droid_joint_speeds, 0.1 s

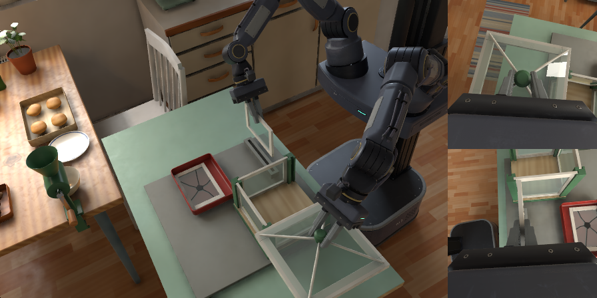R joints -13 43 -7 77 25 56 90, 572 -27 211, 7 60 -80, 99 -11 0, 7. L joints 3 52 -41 41 35 52 144, 735 440 260, 60 1 -80, 1 -100 0, 29. Torso joints 487. Camera 1130 807 1131, -31 -62 -72, -83 54 -11

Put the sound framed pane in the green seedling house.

[-0.32, -0.09, -0.05, -0.36, -0.10, 0.33, 0.48, 1.00, 0.00, 0.00, 0.00, 0.00, 0.00, 0.00, 0.00, 1.00, -0.001]
